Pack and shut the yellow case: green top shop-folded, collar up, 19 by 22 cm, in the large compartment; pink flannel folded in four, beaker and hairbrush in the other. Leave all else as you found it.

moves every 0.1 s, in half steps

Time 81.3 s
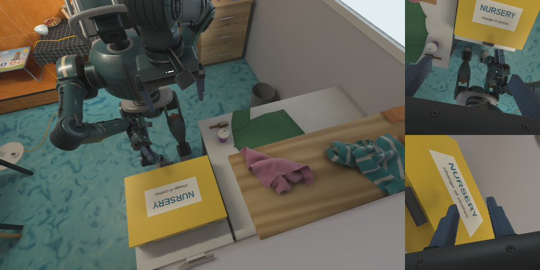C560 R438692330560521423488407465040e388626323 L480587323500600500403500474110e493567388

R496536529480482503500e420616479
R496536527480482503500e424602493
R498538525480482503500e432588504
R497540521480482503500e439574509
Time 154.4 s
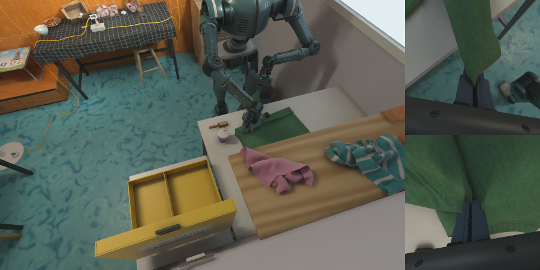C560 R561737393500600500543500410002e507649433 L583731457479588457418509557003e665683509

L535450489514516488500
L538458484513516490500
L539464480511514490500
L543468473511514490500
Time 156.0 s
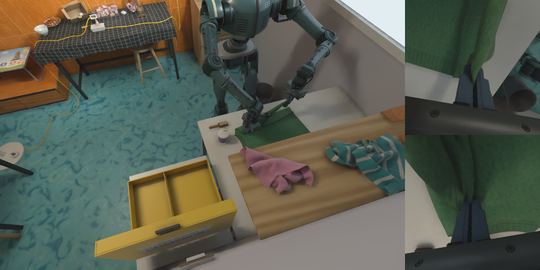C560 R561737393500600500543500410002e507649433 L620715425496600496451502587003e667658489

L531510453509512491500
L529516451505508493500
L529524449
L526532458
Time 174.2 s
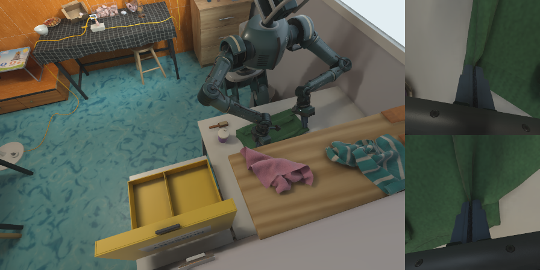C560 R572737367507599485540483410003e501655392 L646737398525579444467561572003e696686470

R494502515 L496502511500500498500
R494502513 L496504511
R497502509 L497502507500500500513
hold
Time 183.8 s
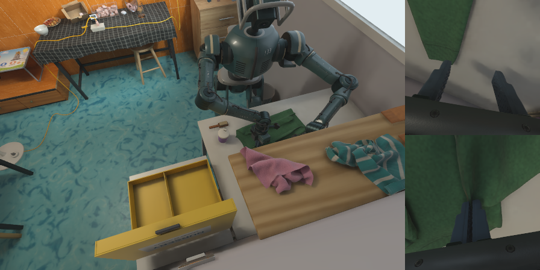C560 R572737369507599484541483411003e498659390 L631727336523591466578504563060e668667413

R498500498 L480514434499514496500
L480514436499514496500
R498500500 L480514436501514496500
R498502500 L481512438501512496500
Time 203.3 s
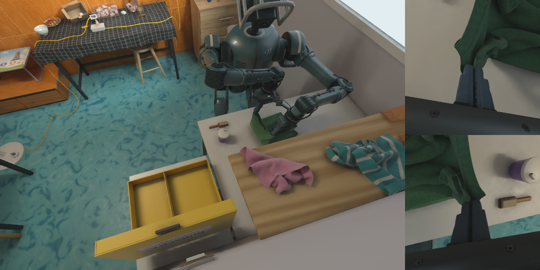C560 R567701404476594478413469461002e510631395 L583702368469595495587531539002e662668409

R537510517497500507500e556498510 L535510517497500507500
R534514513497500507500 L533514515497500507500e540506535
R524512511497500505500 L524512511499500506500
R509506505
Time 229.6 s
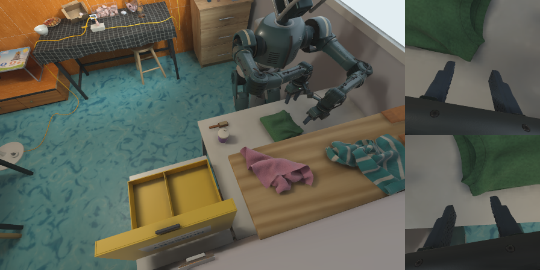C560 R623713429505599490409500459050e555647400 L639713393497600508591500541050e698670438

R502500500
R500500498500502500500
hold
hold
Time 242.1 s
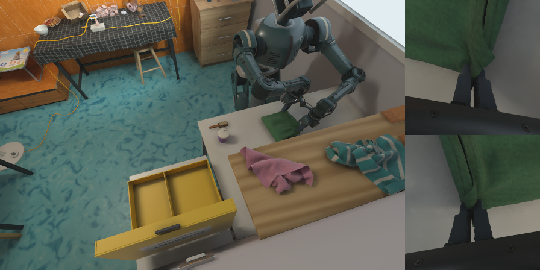C560 R620731426486598488410483460006e563656400 L634732391482598498590517540006e700682442

R487462494 L487462496
R485460494 L485460494
R482458490 L482456490
R480458491 L483458492
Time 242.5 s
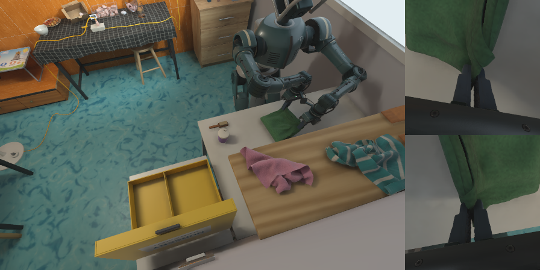C560 R616722424486598488410483460006e558651400 L630723389482598498590517540006e698678439

R487474496 L489474496
hold
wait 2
R500500500 L500500500
hold
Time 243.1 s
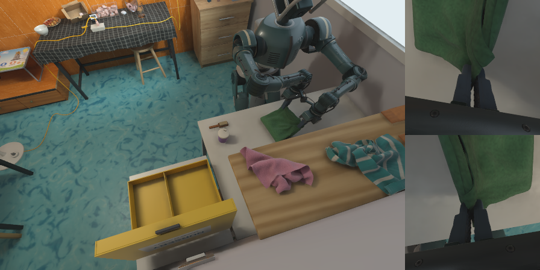C560 R615720424486598488410483460006e556649399 L629721389482598498590517540006e696677438

hold
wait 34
R489480494500500498500e484484500 L487480494
R476460489e462468500 L474460488500500498500
R470452488502500498500 L468452487501500496500
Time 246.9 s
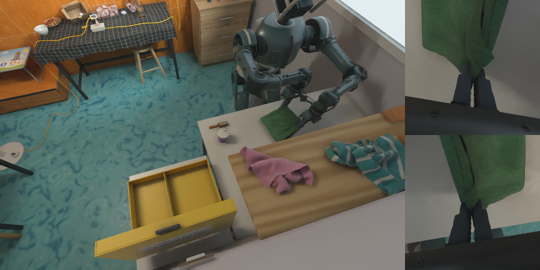C560 R613716422487598488410484460006e552645399 L627717388483598498590517540006e694674436

R472452488502500498500 L470454488
R472452486502500498500 L472452486502500498500
R467454485502500498500 L472452488
R463454485502496498500 L470454488502496498500
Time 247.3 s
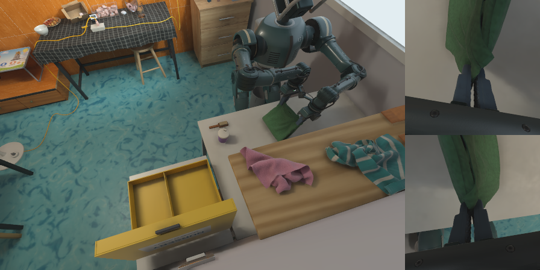C560 R606705419489599490410486459006e541641401 L620706385485599499590514540006e686668432

R461452484501492496500 L470454486501492496500
R457454484501492496500 L467452485501490496500
R457454482502492498500 L468452487501490496500
R465456483502490498500 L476456489501492496500e466462489
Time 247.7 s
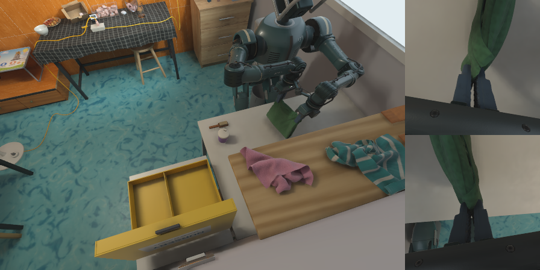C560 R597695416493599490412490454006e527637404 L613696382488599500588510547006e676660428

R474458486502490498500 L487458494501490496500
R484462488500482500500 L498462498500482500500
R490464487498474502500 L507464503498474502500
R496466486498470502500 L518466510496470503500
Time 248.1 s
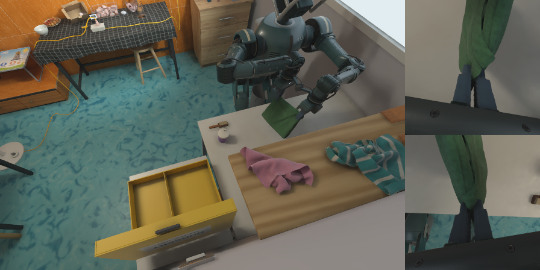C560 R593686413495599490419490442006e521635406 L612687381489599499581509558006e674655428

R496466486498470502500 L524466513496468503500
R496468486498470502500 L528466514498468502500e538474513
R498470486498468502500 L533468515498470502500e541466514
R500472486498468502500 L533472519498470502500e539474515
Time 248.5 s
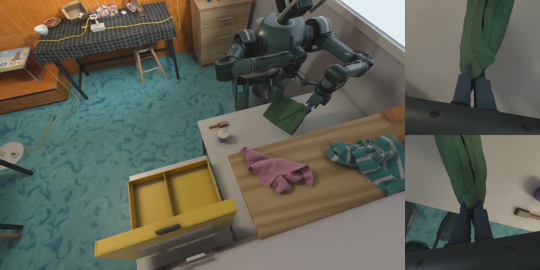C560 R592679410497599488436489424006e519634407 L618680384489599494565512575006e682650430

R500472486496470503500 L533476519500470502500e539484516
R502476486496470503500 L531478518498470502500e533476515
R502480486498470502500 L525478517498470502500e531472518
R504482485496470503500 L521480517498470502500e527478516
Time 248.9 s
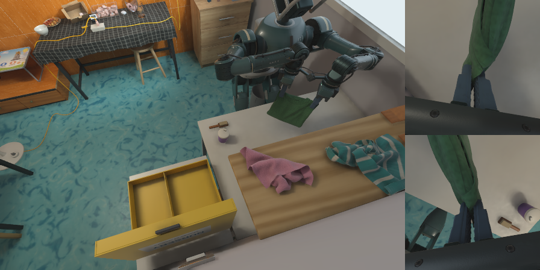C560 R592674406498599485455486412006e519633408 L625675389489599490545514588006e690645434

R504484483494470501500 L518484515496470501500
R506484483494470501500 L516486516494470501500
R504484483494470501500 L517484518494470501500
R506486483494470501500 L515484518496470501500
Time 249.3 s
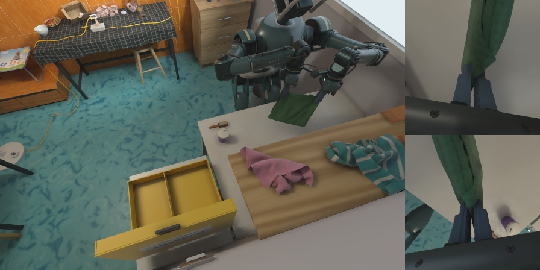C560 R593670403502598481477482404006e519633408 L629671392491598483523518595006e695642437

R506488483494470501500e496498503 L513486518496470501500
R507488481496470501500e496496503 L513488518494470501500
R507488481494470501500 L513488520494470501500
R507490481494470501500 L511490521496470501500
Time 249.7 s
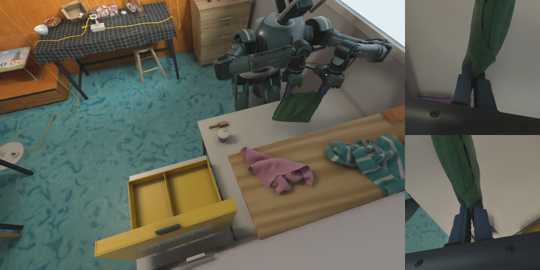C560 R595667399506597478499478402006e519633408 L631668396495597478501522597006e698640439

R507492479494470501500 L509492521496470501500e510472515
R509494478494470501500 L507494521494470501500e511462521
R509496480494472501500 L507496519494472501500e509470517
R506498489496482501500 L506498511498482500500e503490506
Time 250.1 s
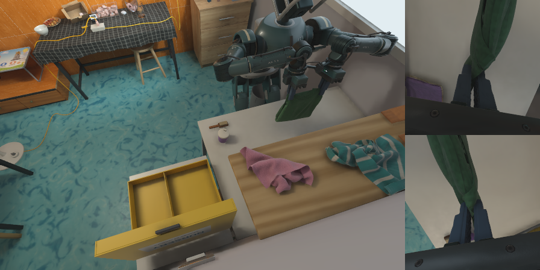C560 R597666394511597476521474406006e519635408 L633667401501596473479526594006e701634443

Le500498500
hold
hold
hold
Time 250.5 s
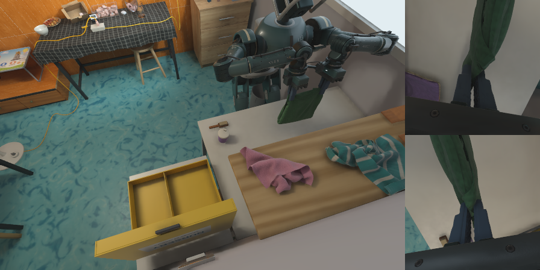C560 R597666394511596476523474406006e519635408 L634667401501596473477526594006e701633443

hold
hold
hold
hold
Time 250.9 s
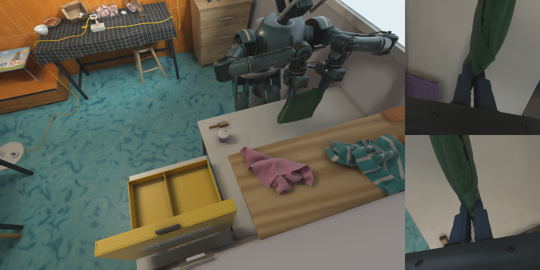C560 R597666394511596476523474406006e519635408 L634667401501596474477526594006e701633443

hold
hold
hold
hold
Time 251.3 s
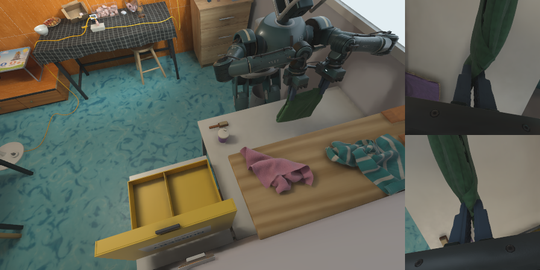C560 R597666394511596476523474406006e519635408 L634667401501596474477526594006e701634443

hold
hold
hold
hold
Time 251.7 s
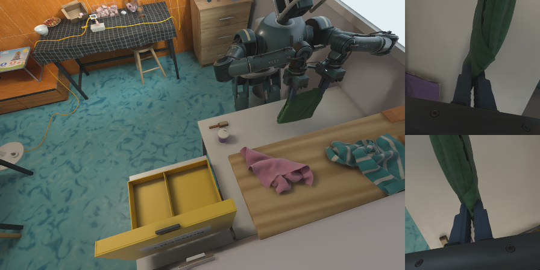C560 R597666394511596476523474406006e519635408 L634667401501596474477526594006e700634443

hold
hold
hold
hold
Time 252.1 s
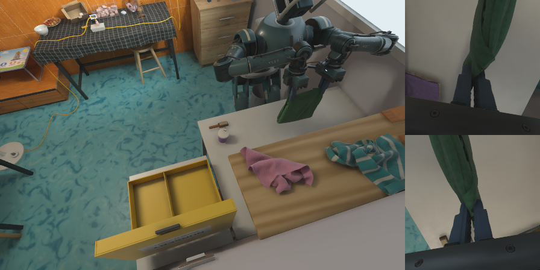C560 R597666394511596476523474406006e519635408 L634667401501596474477526594006e701634443

hold
hold
hold
hold
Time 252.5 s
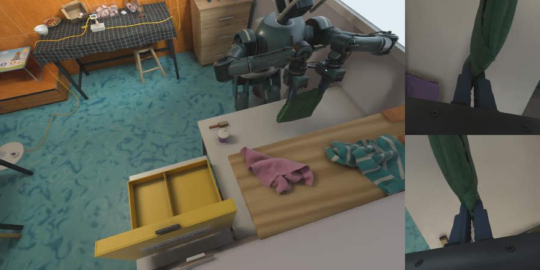C560 R597666394511596476523474406006e519635408 L634667401501596474477526594006e701634443

hold
hold
hold
hold
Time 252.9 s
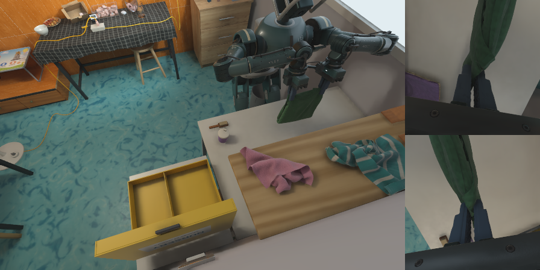C560 R597666394511596476523474406006e519635408 L634667401501596474477526594006e701634443

hold
hold
hold
hold
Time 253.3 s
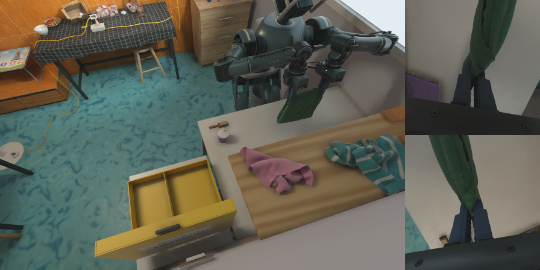C560 R597666394511596476523474406006e519635408 L634667401501596474477526594006e701634443

hold
hold
hold
hold
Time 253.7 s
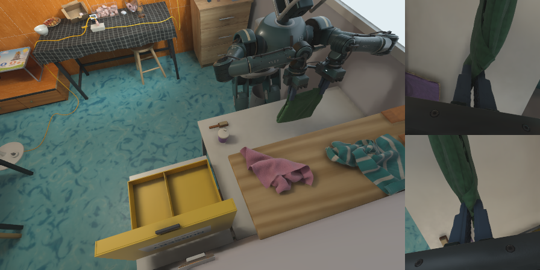C560 R597666394511596476523474406006e519635408 L634667401501596474477526594006e701634443

hold
hold
hold
hold
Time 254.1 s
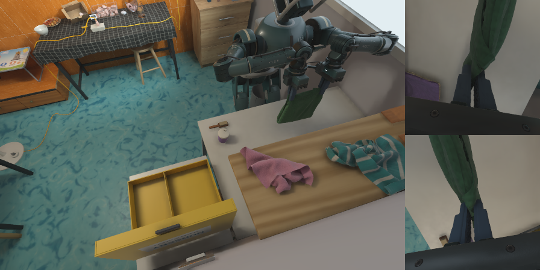C560 R597666394511596476523474406006e519635408 L634667401501596474477526594006e701634443

hold
hold
hold
hold
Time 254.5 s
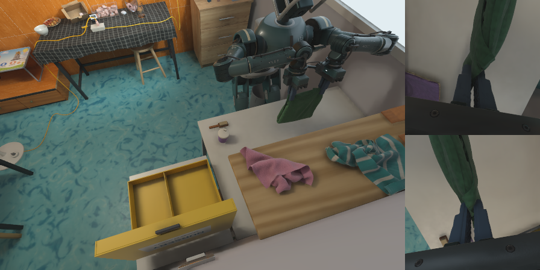C560 R597666394511596476523474406006e519635408 L634667401501596474477526594006e701634443

hold
hold
hold
hold
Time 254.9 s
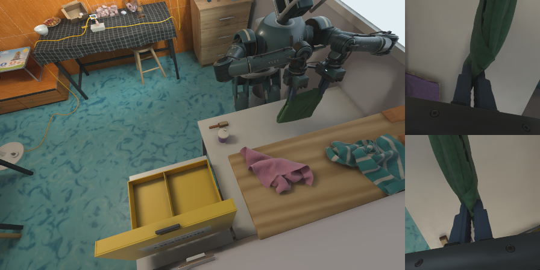C560 R597666394511596476523474406006e519635408 L634667401501596474477526594006e701634443

hold
hold
hold
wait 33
B500499500
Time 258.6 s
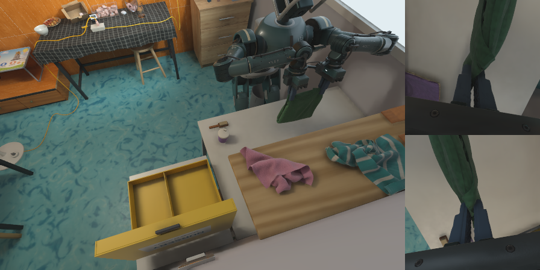C560 R597666394511596476523474406006e519635408 L634667401501596474477526594006e701634443

B497495501
B493488502
B489481503
B486475503
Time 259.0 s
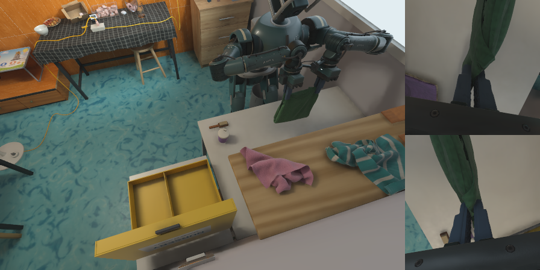C560 R591666396511596476524474407006e514634409 L627667403501596474476526594006e696634445

B483471504
B482468505
B482468505
B483469505
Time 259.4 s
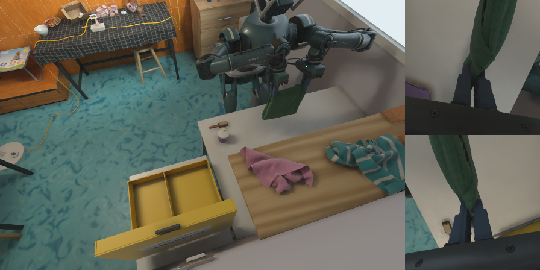C560 R577666400512596476525474407006e500634412 L613667408502596474475526593006e681634450

L500500500 B485473504
B487478503
B491484502
B495491502
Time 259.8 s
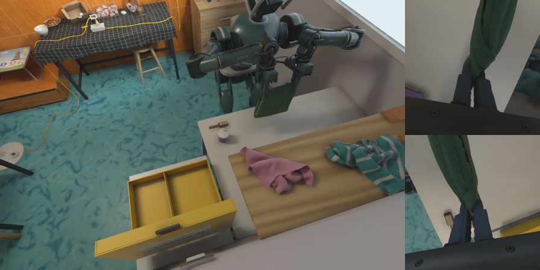C560 R568666402512596476526474407006e490635414 L604667411502596474474526593006e670633454

B499497501
B500496500
B500491500
B500485500
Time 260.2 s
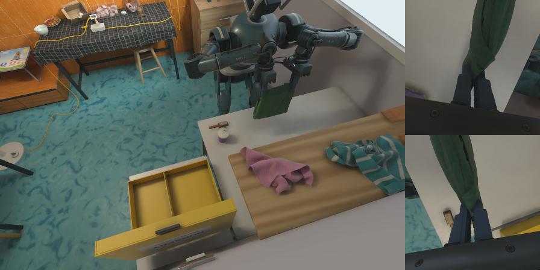C560 R565666402512596476526474407006e487635413 L601667410502596474474526593006e668633454

B500479500
B500475500
B500471500
B500469500
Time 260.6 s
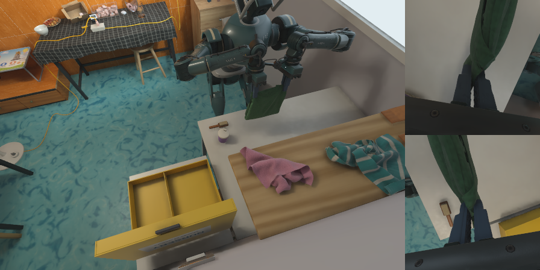C560 R554666399512596476526474407006e477634410 L590667407502596474474526593006e658634451

B500467501
B500465501
B500464500
B500465500
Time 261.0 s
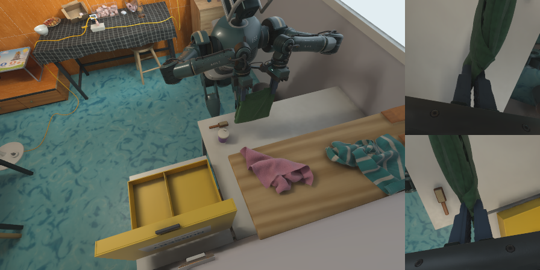C560 R539666394512596476526474407006e462634406 L575667403502596474474526593006e643634447

B500466500
B500469501
B500472501
B500475500
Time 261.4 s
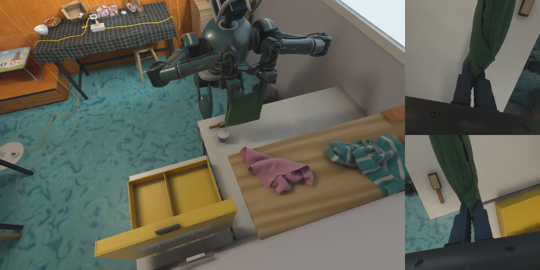C560 R526666391512596476527474407006e449635402 L562667399502596474473526593006e629633444

B500479500
B500483500
B500488500
B500494500
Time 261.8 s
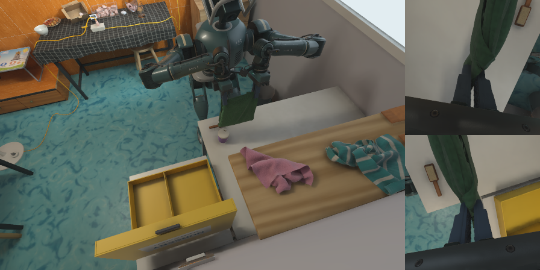C560 R520666389512596476526474407006e441635400 L556667397502596474474526593006e622633441

hold
hold
B500499500
B500497500
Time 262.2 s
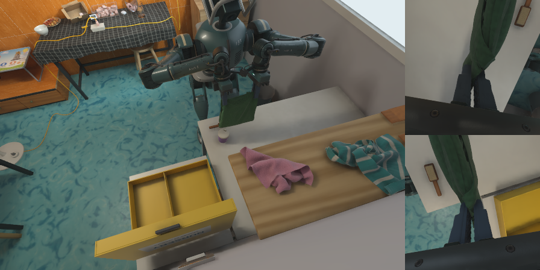C560 R520666389512596476527474407006e441635400 L556667397502596474473526593006e621633441

B500496500
B500495500
B500494500
B500494500
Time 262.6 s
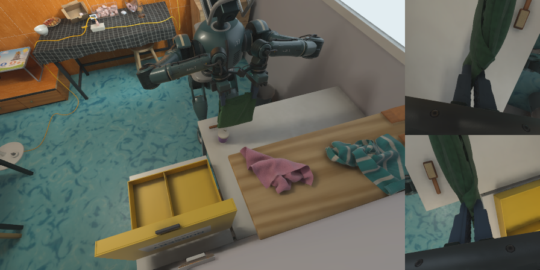C560 R517666388512596476527474407006e439634399 L553667397502596474473526593006e619633441

B500493500
B500492500
B500492500
B500492500
